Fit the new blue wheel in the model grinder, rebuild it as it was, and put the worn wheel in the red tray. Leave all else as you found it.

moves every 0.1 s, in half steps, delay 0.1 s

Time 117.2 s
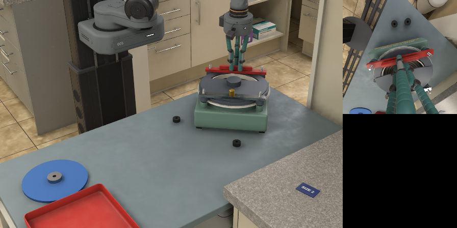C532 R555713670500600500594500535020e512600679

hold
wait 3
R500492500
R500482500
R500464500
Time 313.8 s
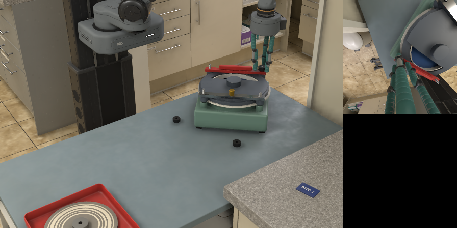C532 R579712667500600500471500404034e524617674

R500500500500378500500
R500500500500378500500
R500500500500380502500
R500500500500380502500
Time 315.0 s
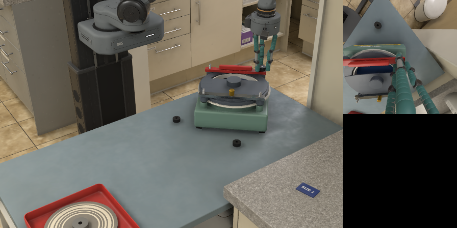C532 R579712667500600500584500555026e524618673

hold
hold
R500500502500508500495
R500500502500550500500
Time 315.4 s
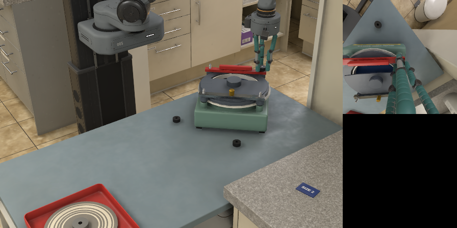C532 R579712667500600500585500553025e524618673

R500500502500594500500
R500500502500616500500
R500500502500620500500
R500500502500622500500
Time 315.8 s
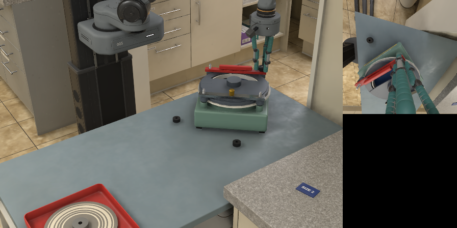C532 R579712667500600500598500478025e524618674

R500500502500622500500
R500500502498620500500e498504500
R500500502498620500500
R500500500500620500500
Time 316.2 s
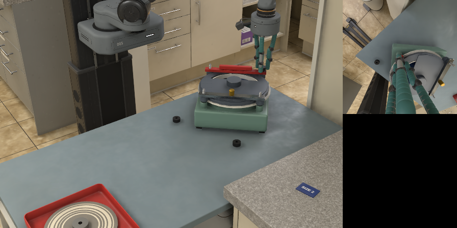C532 R579712667500600500543500410025e524618674

R500500500500620500500
R500500500500622500500
R500500500500622500500
R500500500498622500500
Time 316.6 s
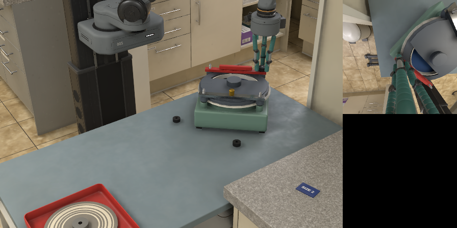C532 R579712667500600500457500410025e524618674

R500500500498622500500
R500500500498620500500
R500500500498620500500
R500500500498620500500
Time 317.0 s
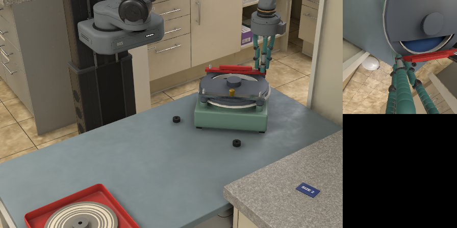C532 R579712667500600500403500478025e525617674

R500500500498622500500
R500500500498622500500e498502500
R498500500498620500500
R498500500498620500500
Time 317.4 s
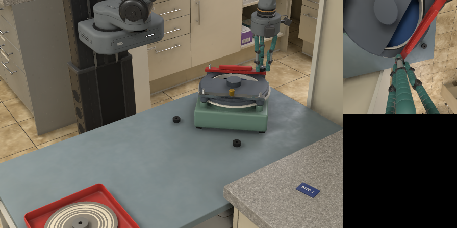C532 R579712667500600500422500562025e524617674

R498500500498614500510
R498500500498572500508
hold
hold
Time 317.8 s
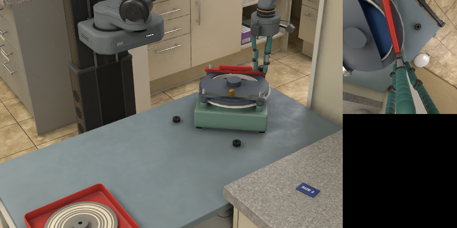C532 R579712667500600500465500594033e524617674

R500500500500492500500
R500500500500450500500
R500500500500406502500
R500500500500384502500
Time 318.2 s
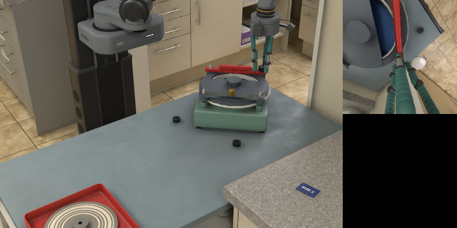C532 R579712667500600500443501582033e524616674

R502500500502380500500
R502500500502378500500
R500500500502378500500
R500500500500378500500
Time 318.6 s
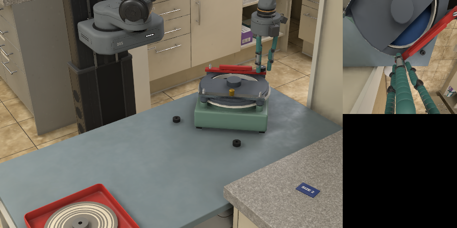C532 R579712667500600500400500496033e525617674

R500500500500380500500
R500500500502380500500
R500500500502380500500
R500500500500380500500
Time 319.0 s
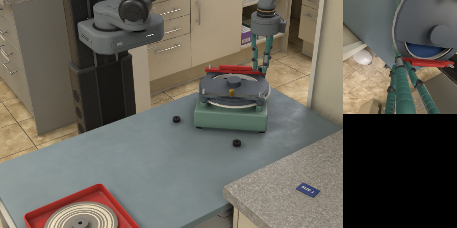C532 R579712667500600500432500427033e524617674

R500500500500378500500
R500500500500378502500
R500500500500380502500e499512496
R500500500502380500500
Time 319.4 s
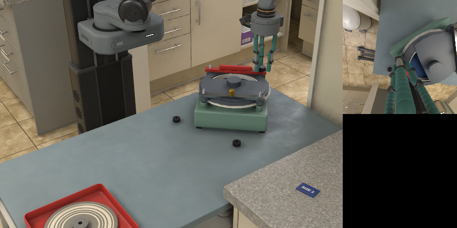C532 R579712667500600500526500403033e524618674

R498500498502380500500
R500500500500380500500
R502500502500378500500
R500500500500378500500
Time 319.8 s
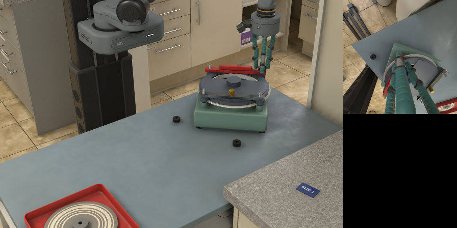C532 R579712667500600500587500450033e524618673

R500500498500380500500
R500500500500380502500
R500500502500388502485
R500502502500428500500
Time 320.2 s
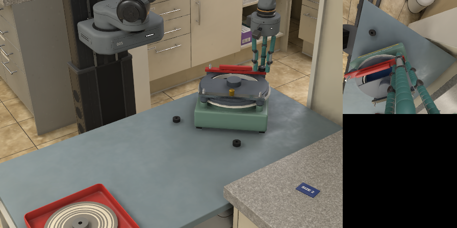C532 R579712667500600500590500544032e524619674

hold
hold
hold
hold
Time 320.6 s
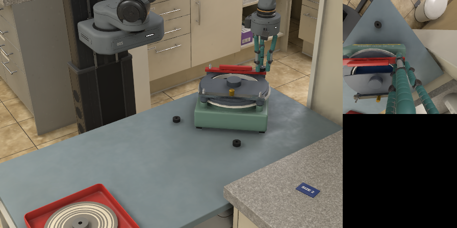C532 R579712667500600500584500555026e524618674

hold
hold
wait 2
R498500500500548500500
R498500500500596500500
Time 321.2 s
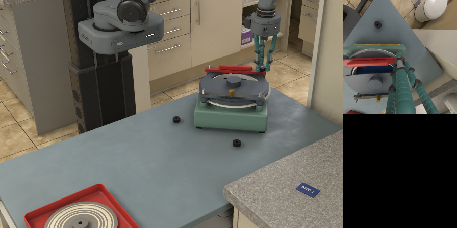C532 R579712667500600500586500551025e524618674

R498500500500616500500
R498500500500618500500
R498500500500620500500
R498500500500620500500
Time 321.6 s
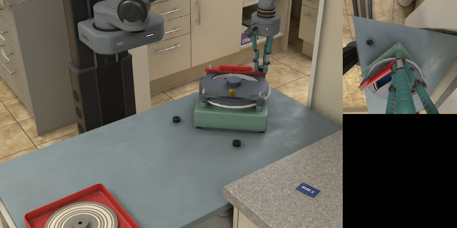C532 R579712667500600500596500470025e524618674

R498500502498620500500e496504501
R498500502498620500500
R498500502500620500500
R500500502500618500500
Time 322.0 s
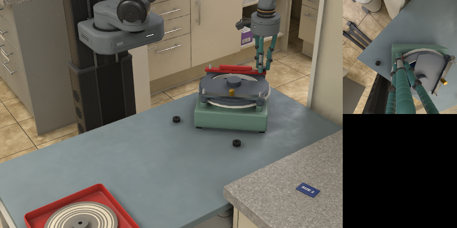C532 R579712667500600500548500412025e524618673

R500500502500618500500
R500500502500618500500
R500500502498618500500
R500500502498618500500
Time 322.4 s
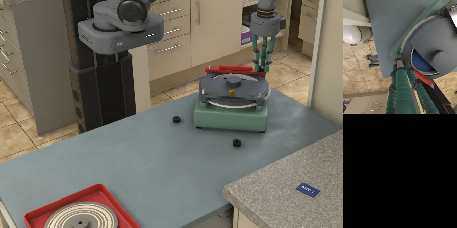C532 R579712667500600500464500407025e524618674

R500500502500618500500
R500500502500618500500
R500500500498618500500
R500500500498618500500
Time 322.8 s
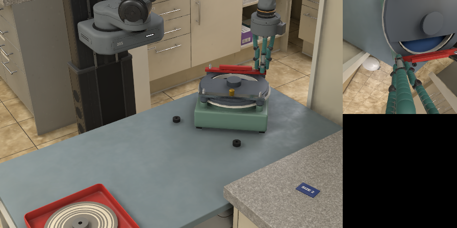C532 R579712667500600500402500479025e524617674

R500500500498616500500
R500500500498616500500e498506498
R500500500498618500500
R500500500498610500500
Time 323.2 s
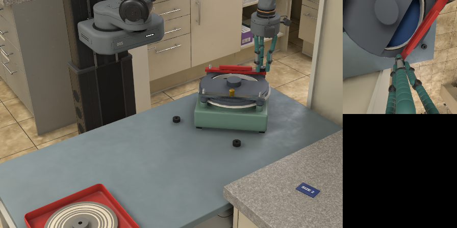C532 R579712667500600500414500552025e524617674

R500500500498570500500
R500500500500528500500
hold
hold
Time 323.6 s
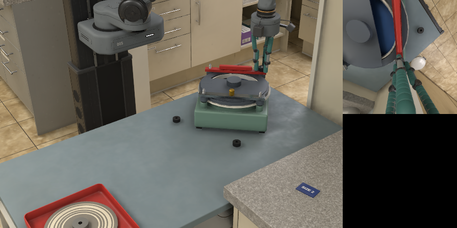C532 R579712667500600500452500588025e524617674

R500500500500526500500
R500500500500544500500
R500500500500534500500
R500500500500516500500
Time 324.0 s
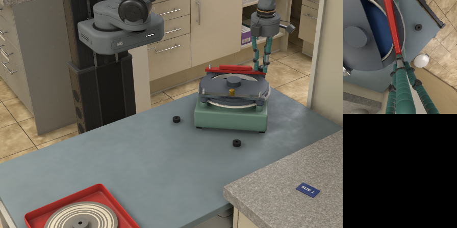C532 R579712667500600500468500595025e524617674

hold
hold
R500500500500502500510
R500500500500502500509
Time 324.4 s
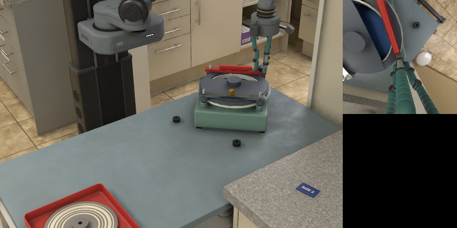C532 R579712667500600500471500596026e524617674

hold
hold
hold
hold
R500478500500460500500
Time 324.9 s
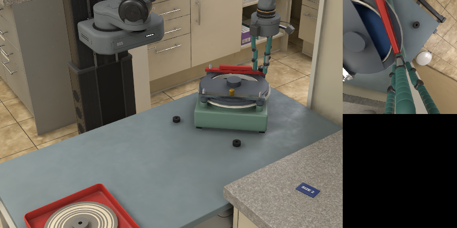C532 R579712667501600500472500596034e524617674

R497456505500420500500
R485444528500404500500
R474446552500402502503
R462466573500402502500
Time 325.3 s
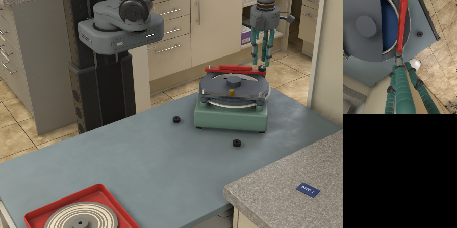C532 R578705669501600500432500573034e521613675

R456492585500402502500
R454516585500404500500
R459534578500404500500
R469560558502404502500
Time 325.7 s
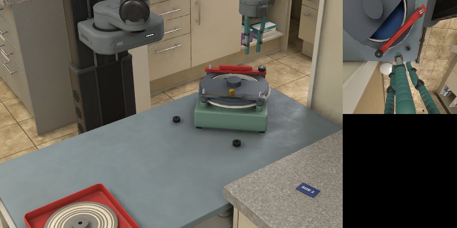C532 R568703688501600499400501500037e513606686

R481584535502404502500
R488598521502404502500
R491598516502404502500
R493590514502404500500
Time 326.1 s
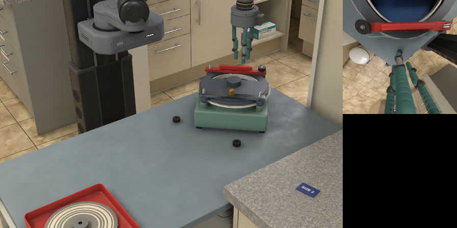C532 R564718695500600500420500440037e517611688

R494578509502406500500
R497556505500430500500
R500536500500460500500
R500516502502482500500
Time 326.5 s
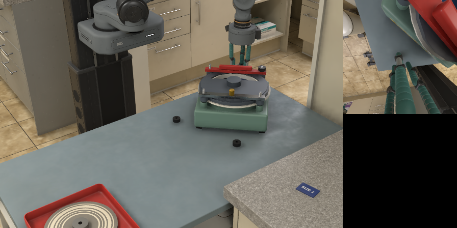C532 R563736698499600499475499403037e523620691

R500504500
hold
hold
hold
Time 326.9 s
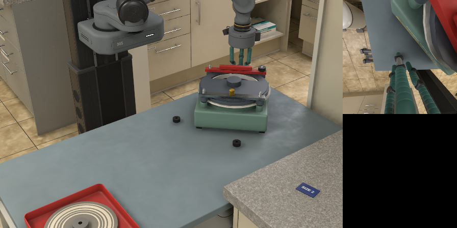C532 R563737698500600500479500402037e523621690

R500514500
R500526500
R500532500
R500530500
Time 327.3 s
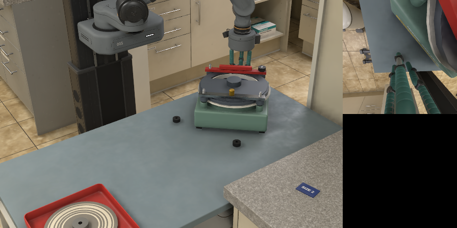C532 R563742698499600500479500402037e525624691

R500520500500500498500
R500510500
hold
hold
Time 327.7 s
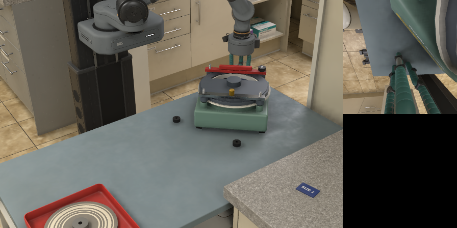C532 R563745698500600500479500402037e526626691

R500500500500500500485
hold
hold
hold
